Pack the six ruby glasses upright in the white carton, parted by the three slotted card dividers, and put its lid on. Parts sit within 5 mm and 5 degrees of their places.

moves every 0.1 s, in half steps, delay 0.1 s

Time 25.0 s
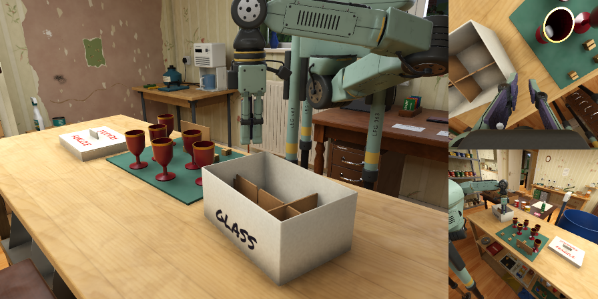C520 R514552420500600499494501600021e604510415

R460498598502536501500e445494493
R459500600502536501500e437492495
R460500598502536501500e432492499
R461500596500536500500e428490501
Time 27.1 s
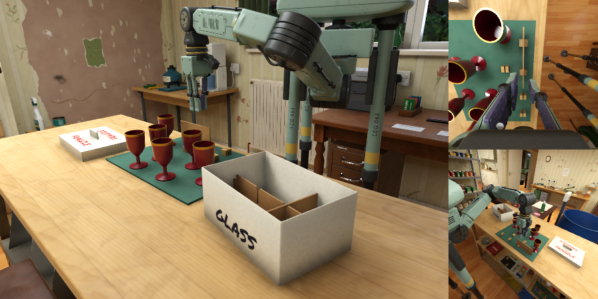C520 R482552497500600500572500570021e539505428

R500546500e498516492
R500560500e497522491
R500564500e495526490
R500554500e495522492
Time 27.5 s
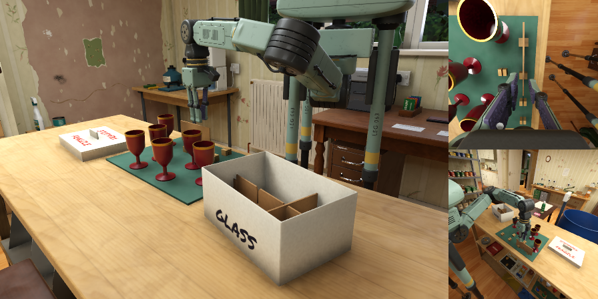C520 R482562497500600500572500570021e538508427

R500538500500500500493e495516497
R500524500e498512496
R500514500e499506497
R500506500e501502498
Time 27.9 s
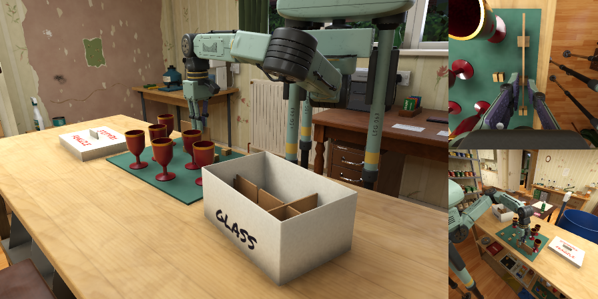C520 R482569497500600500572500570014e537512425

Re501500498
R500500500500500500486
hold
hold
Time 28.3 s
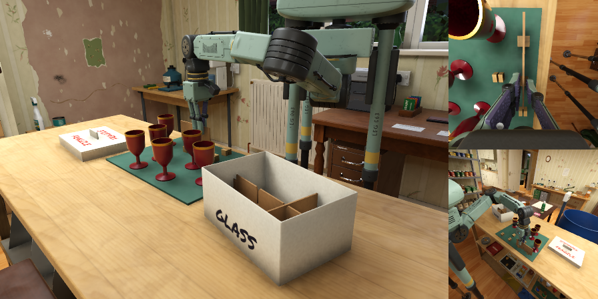C520 R482570497500600500572500570007e537512425

hold
hold
hold
hold
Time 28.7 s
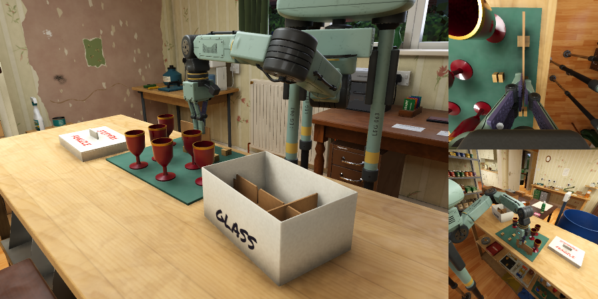C520 R482570497500600500572500570002e537512425

hold
R500466500
R502432497
R509418479e527468499
R516424458501498498500e544474488
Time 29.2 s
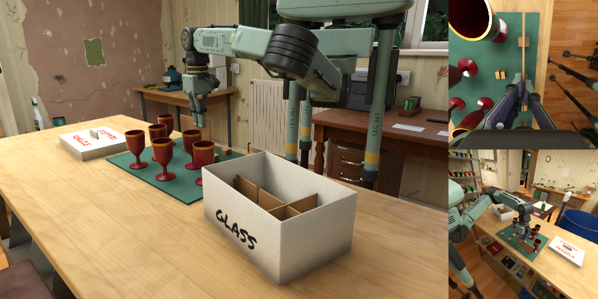C520 R483563497500600500572500570002e538510426

R524438434501490498500e561482475
R531454415501480498500
R536466407500474500500
R536470404498470499500
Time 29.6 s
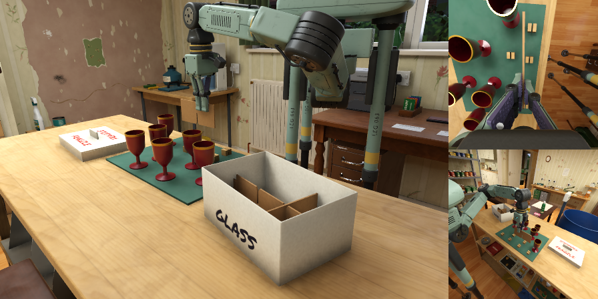C520 R487549484500600501566499575002e551506421

R536474404498466499500
R537478402499466497500e583496482
R538482401499466497500
R535486401498468499500
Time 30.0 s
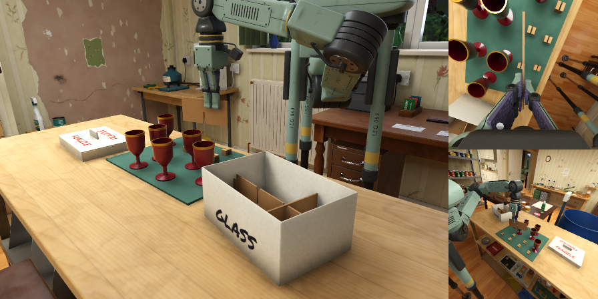C520 R496543463500600501547499589002e569506415

R534492403498468499500
R538494401498466499500
R538496401498466499500e568506499
R537498402498468499500e561504501
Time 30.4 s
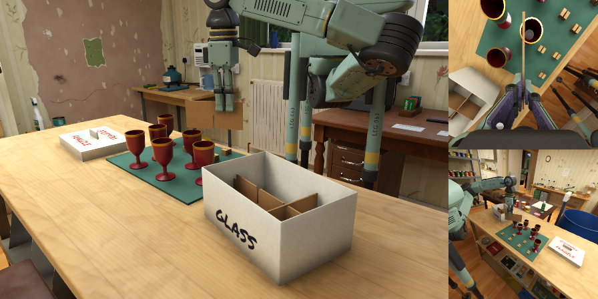C520 R504541442500600501523499597002e585509413

R535498401500468500500e556506503
R536500400500468500500
R536502400498468499500
R538500401498468499500
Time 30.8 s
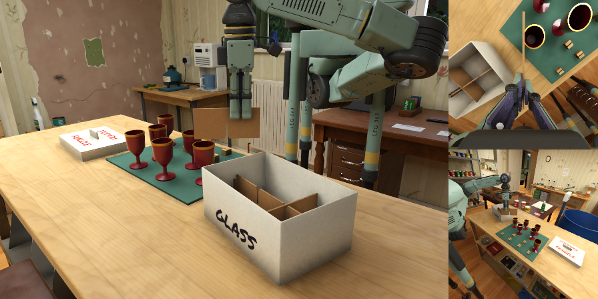C520 R512540421500600502499498600002e597510414

R537500402497468501500e532500506
R536502404497472501500e524498506
R530500417498482499500
R524500434498492499500
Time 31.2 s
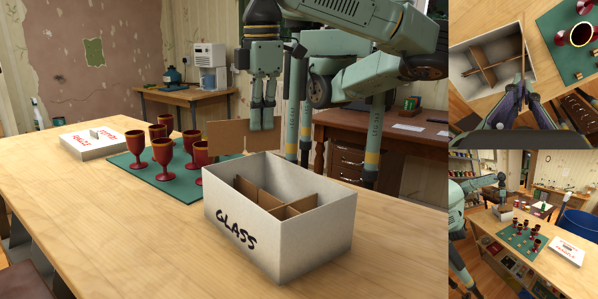C520 R520540399500600501476499597002e603512415

R516500458e505494503
R508500477e507484507
R502500489e505482508
Re505484508
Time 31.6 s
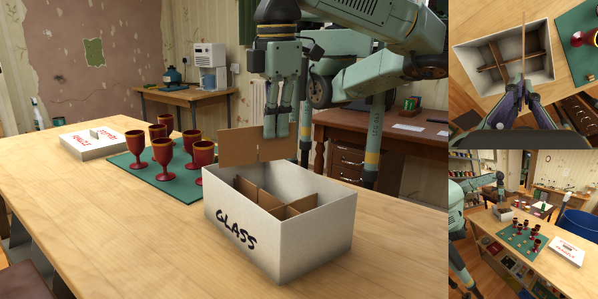C520 R525541389500600501473499596002e605511415

hold
hold
hold
hold
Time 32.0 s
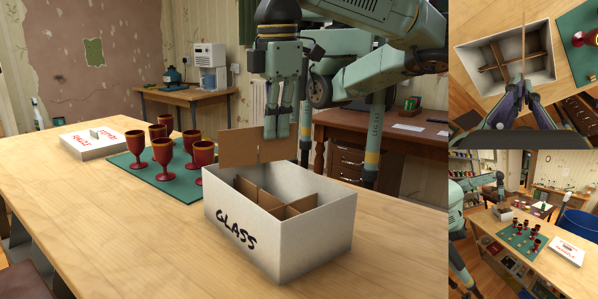C520 R524541388500600500473500596002e605509416

hold
R502508501
R501518503
R499524502
R499526502500496500500
R500526504500484500500
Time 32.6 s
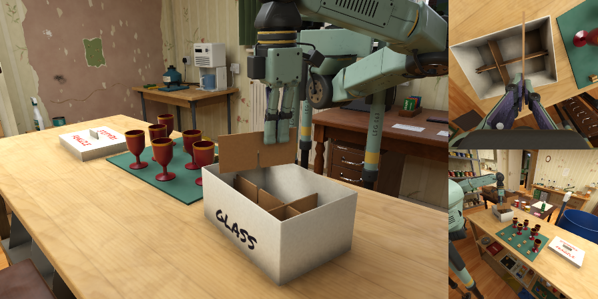C520 R525544389500600500473500596002e606510416

R498524506500472500500
R497522508500468500500e507494504
R496522507500468500500
R497528505500480500500
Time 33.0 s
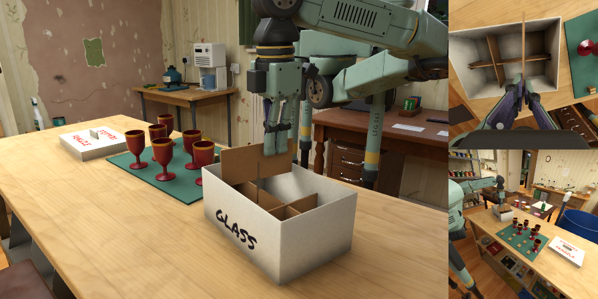C520 R524550390500600500454500589002e608511416

R499536502
R500544500
R500546500
R502548501e509520497
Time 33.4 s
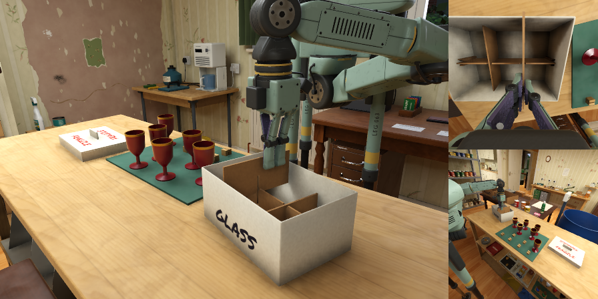C520 R524557391500600500449500586002e608514415

R502548501e508516498
R500544500
R498536499
R500526500
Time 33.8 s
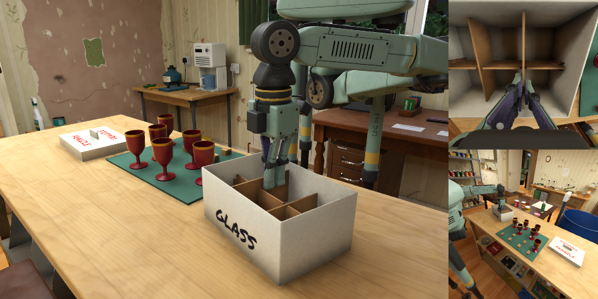C520 R524567391500600500449500586002e610519414

R500514500
hold
hold
hold
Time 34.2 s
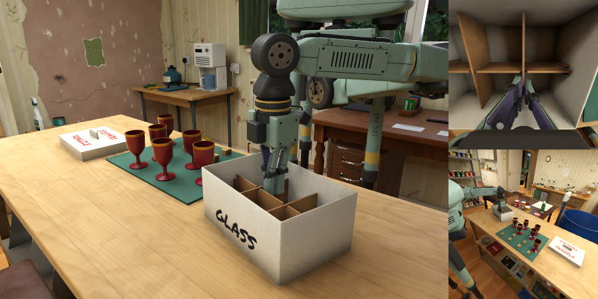C520 R524570391500600500449500586002e610521414

hold
R500502500500498500510
R500496500500498500507
R500472500
R499442502500500500534e491468506
R492422509e487458508
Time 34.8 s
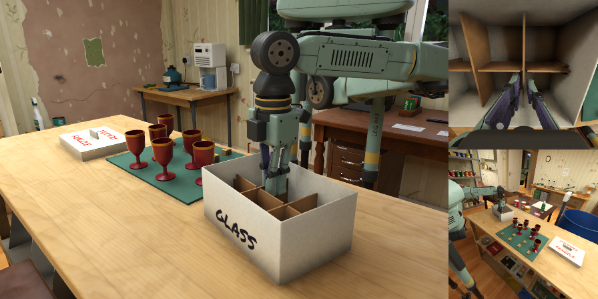C520 R524568391500600500448500585013e610520414

R481414521500500500540e477454509
R466434542500500500540e468462505
R450460558500500500540e458470502
R439480568500500500534e453478498
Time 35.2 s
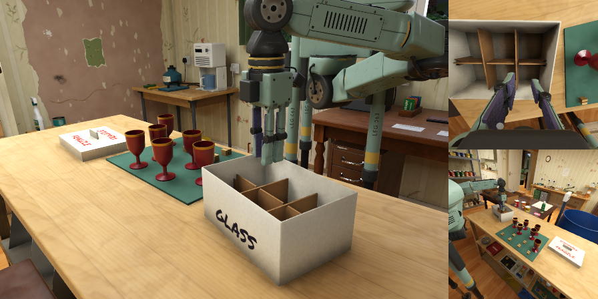C520 R520552395500600500448500585035e606511416

R435490575500498500500e447482497
R437500576e446484498
R438506574500498500500e443486499
R438510574502498501500e441490500
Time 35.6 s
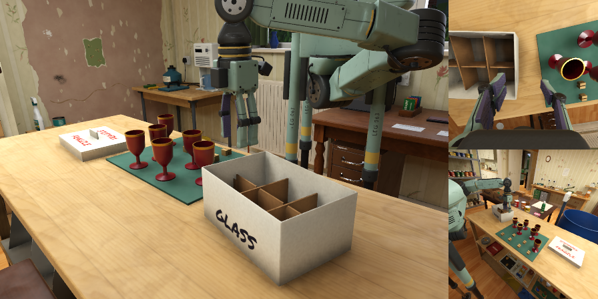C520 R506549411500600500447500585069e595506415

R440510571502498501500e438508493
R446508561e438524489
R458506547
R472504532
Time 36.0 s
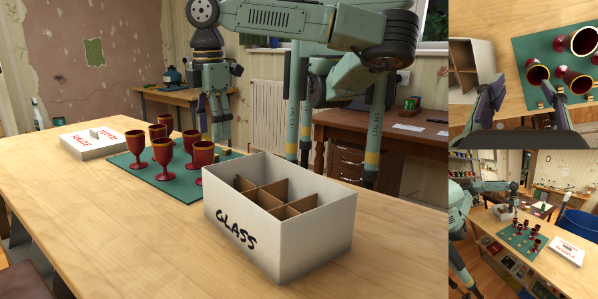C520 R493551425500600500446500584069e581507414

R485502519
R495502508
R498502503
hold
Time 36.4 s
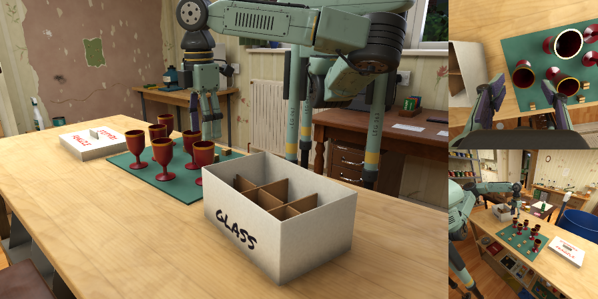C520 R489552430500600500446500584069e576508414

hold
hold
R498520499
R498540499
R500544500
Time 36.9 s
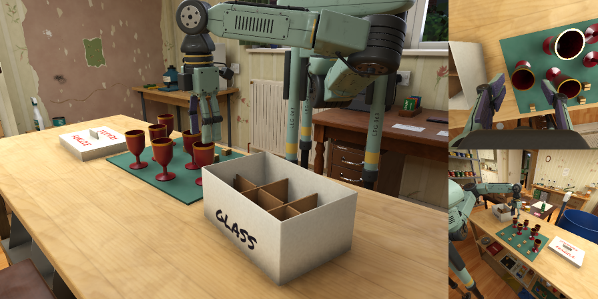C520 R489556431500600500446500584069e576510413

R500534500500500500495
R500522500
R500514500
R500508500
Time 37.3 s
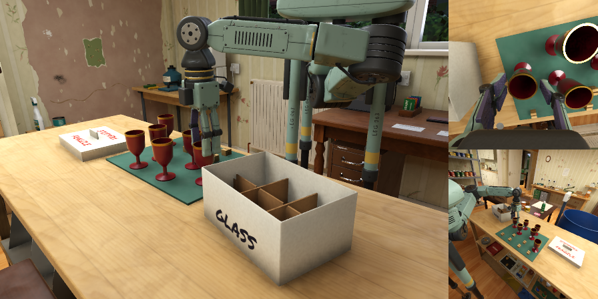C520 R489562430500600500446500584064e576512412

hold
hold
R500500500500500500483
hold
hold
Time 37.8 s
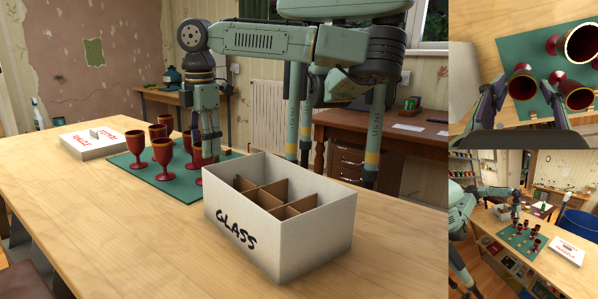C520 R489562431500600500446500584064e576513412

hold
hold
hold
R500500500500500500495
hold
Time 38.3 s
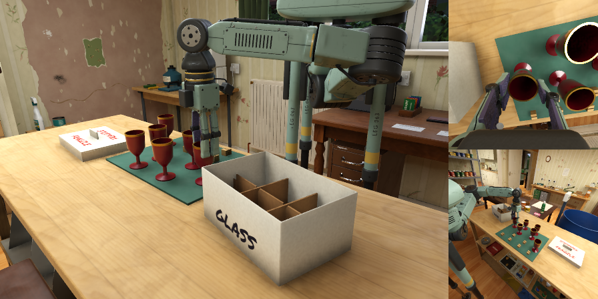C520 R489562431500600500446500584050e577513412

hold
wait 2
R500470500e502478508
R501438498
R510414488
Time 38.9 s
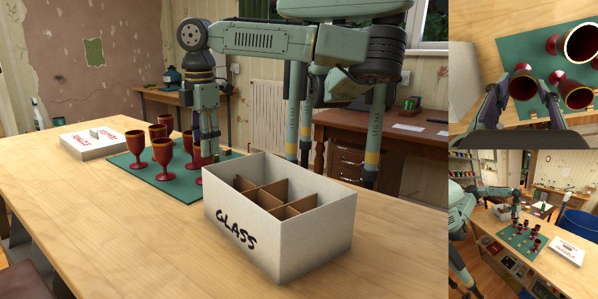C520 R489560430500600500446500584050e577511412

R521412475
R534420462e528470511
R543430452e536474511
R551450440e544490505
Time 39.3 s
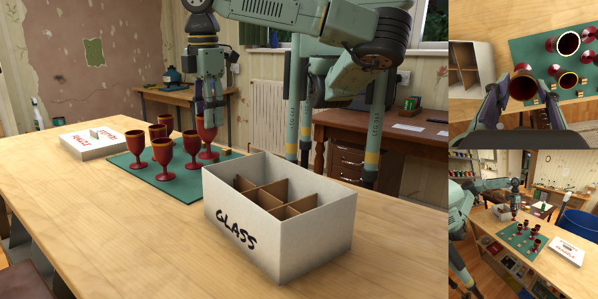C520 R493542425500600500446500584050e580504415

R558468433500502500500e549500501
R563480429e552506500
R564486427e550510499
R566492424498502499500e548512500
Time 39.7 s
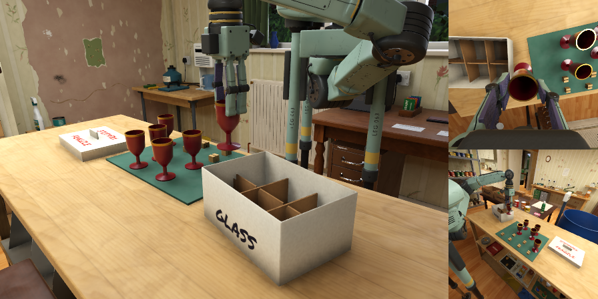C520 R506534412499600501447499585050e591504416

R563496424e545512501
R563500424e539514502
R562500426e537512502
R555500438e529510502
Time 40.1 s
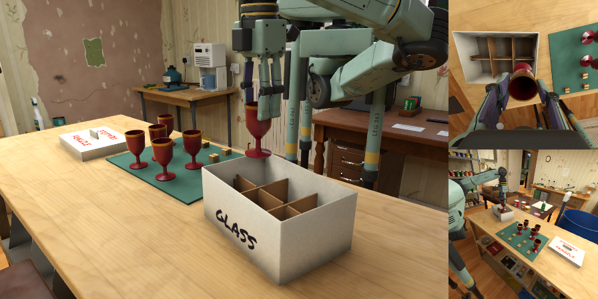C520 R520532395499600500448499585050e601507416

R543500452e521506501
R529500466e513504501
R514500483e506500502
R507500493
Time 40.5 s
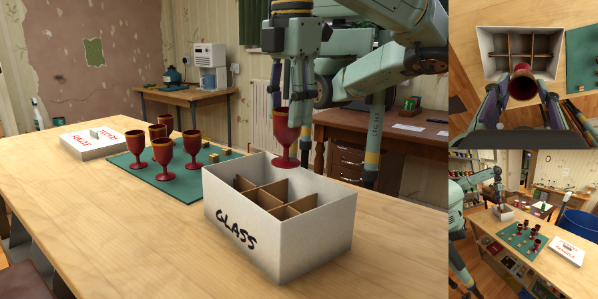C520 R530532384499600500448500585050e606509416

hold
R500498500
hold
hold
hold
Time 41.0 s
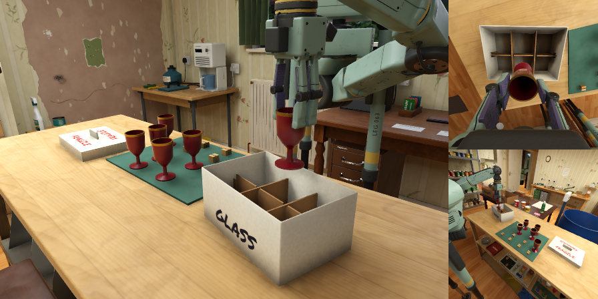C520 R530532383500600500448500585050e606509416

R500534500500502500500e510510499
R497572501e522510502
R498592499e523520498
R500594500e523536494
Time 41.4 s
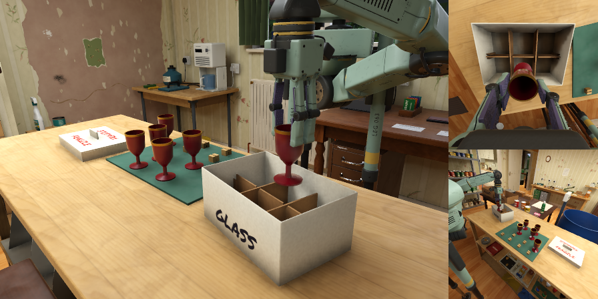C520 R530542383500600500448500586050e608510417

R500580500e517538492
R500556500
R500542500
R500534500
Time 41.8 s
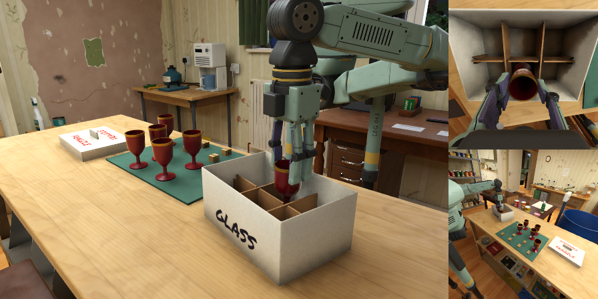C520 R530558383500600500448500586050e612517415

R500524500
R500514500
hold
hold
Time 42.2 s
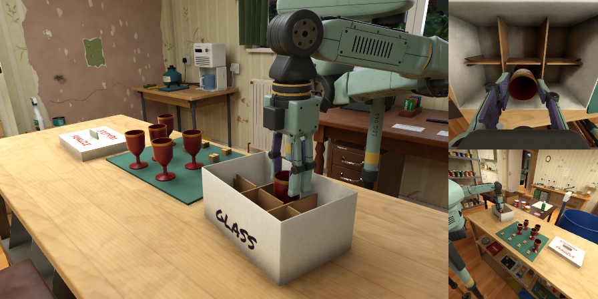C520 R530563383500600500448500586050e613520415

R500502500501500498510
R500496500501500498508
R499470502
R493442507500500500513e488466507
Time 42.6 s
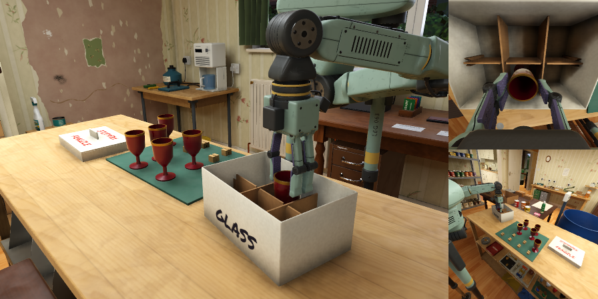C520 R530562383500600500448500586058e613520415

R467444529e472462503
R440466552500498500500e457472496
R425486561500494500500e448480492
R422496566500490500500e443484492
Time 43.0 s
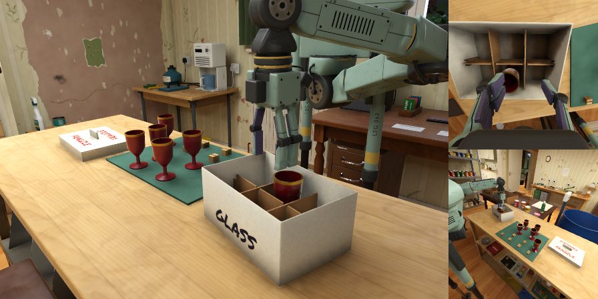C520 R521552391500600500447500585070e607514415

R422500566500490500500e439486494
R420500568500490500500e436484496
R422500566500490500500e435486498
R424500565502490501500e432486501
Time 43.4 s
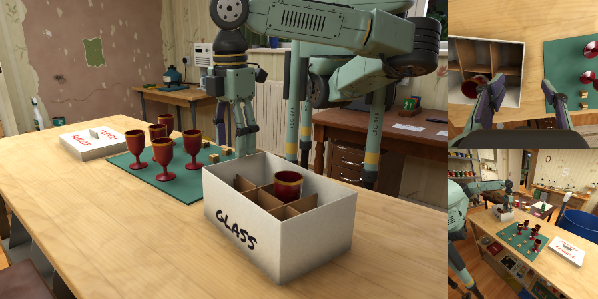C520 R504552405501600500441501581070e593510413

R422500566502490501500e430488505
R423500564499492502500e426490507
R420500568499492502500e423488512
R422500566502490501500e421490515
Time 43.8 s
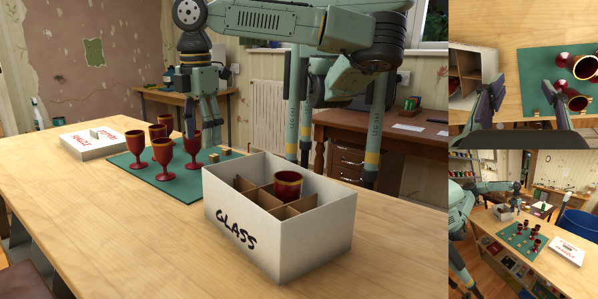C520 R486552419501600500435501576070e577507414

R423500564502490501500e421492518
R425500564499492502500e420508517
R435500556499494502500e426524512
R447500545
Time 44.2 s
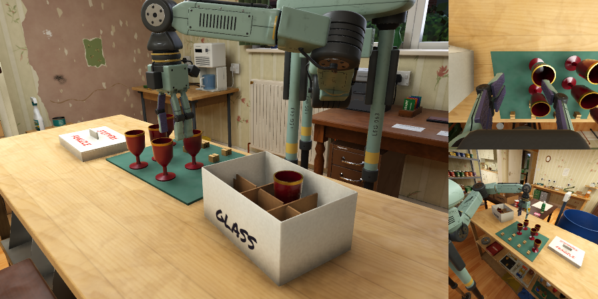C520 R470552433501600500430500572070e559506418

R465500528
R482500517
R493500507
hold
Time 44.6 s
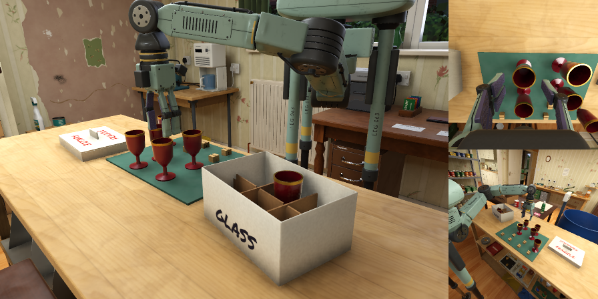C520 R463552439500600500430500571070e550508420

hold
R500500500
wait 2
R500520500
R498540499
R498544499
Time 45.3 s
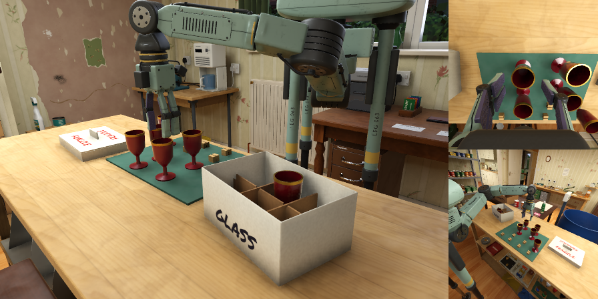C520 R463553439500600500430500571070e550509420

R500536500500500500495
R502524501e505506496
R500514500
R501506498
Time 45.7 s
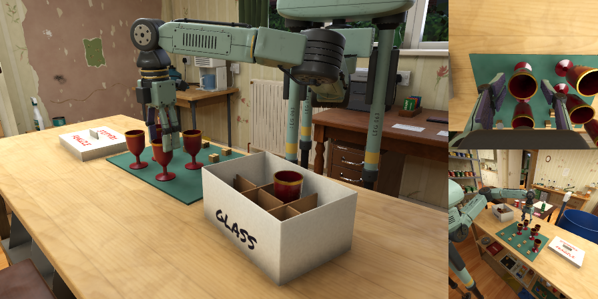C520 R463561439500600500430500571065e550513418

hold
R500500500
R500500500500500500483
hold
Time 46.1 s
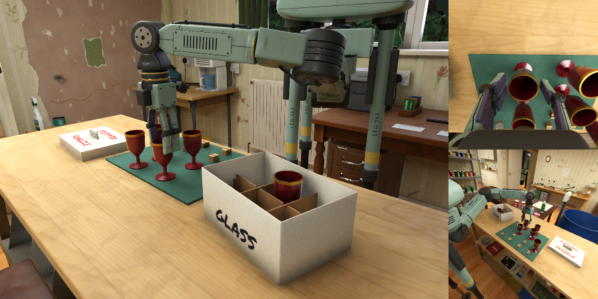C520 R463562439500600500430500571065e550513418

R500500500
hold
hold
R500500500500500500495
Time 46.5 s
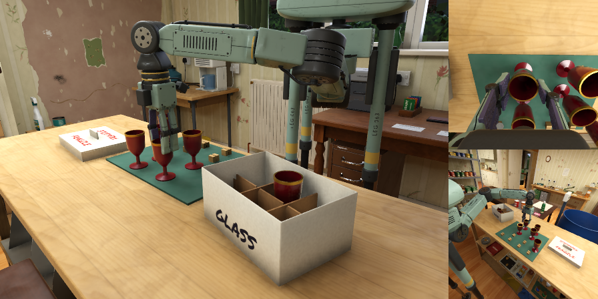C520 R463562439500600500430500571051e550513418

hold
hold
R500464500
R504430493500498500500
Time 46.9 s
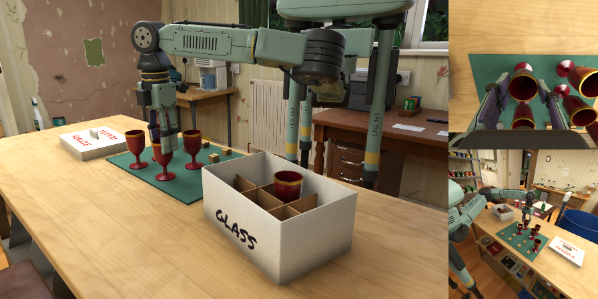C520 R463562439500600500430500571050e550513418

R522416474500494500500e522464507
R542426451500490500500e543464499
R555434433500482500500e557470494
R558446428500474500500e559476493
